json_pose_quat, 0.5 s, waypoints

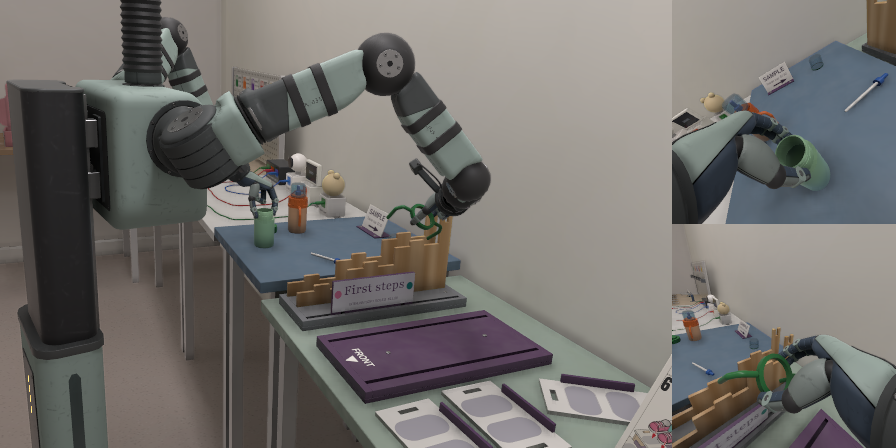R 549 -201 201, -10 71 -69, 95 28 15, 50, tips 13 9 104, 20 72 105, 5 71 105, -8 36 46. L 460 303 91, 5 -29 -95, -99 -12 -1, 38, tips 13 -9 105, 20 -59 106, 5 -59 105, -9 -36 46. Base. Camera -279 -1056 516, 56 78 -28, 82 -57 5
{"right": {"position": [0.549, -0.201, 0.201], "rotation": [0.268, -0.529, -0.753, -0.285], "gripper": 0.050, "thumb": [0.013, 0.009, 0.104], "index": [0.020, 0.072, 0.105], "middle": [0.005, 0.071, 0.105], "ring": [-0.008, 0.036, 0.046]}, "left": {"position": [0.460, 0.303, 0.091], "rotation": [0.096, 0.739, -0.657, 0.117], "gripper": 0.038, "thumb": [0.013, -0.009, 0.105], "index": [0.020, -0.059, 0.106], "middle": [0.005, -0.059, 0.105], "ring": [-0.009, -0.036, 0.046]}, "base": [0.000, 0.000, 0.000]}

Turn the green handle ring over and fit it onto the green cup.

{"right": {"position": [0.549, -0.200, 0.201], "gripper": 0.036, "thumb": [0.014, 0.027, 0.101], "index": [0.019, 0.064, 0.106], "middle": [0.005, 0.062, 0.104], "ring": [-0.008, 0.036, 0.047]}, "left": {"position": [0.461, 0.303, 0.091], "gripper": 0.043, "thumb": [0.012, -0.005, 0.104], "index": [0.020, -0.062, 0.105], "middle": [0.005, -0.062, 0.105], "ring": [-0.008, -0.035, 0.048]}}
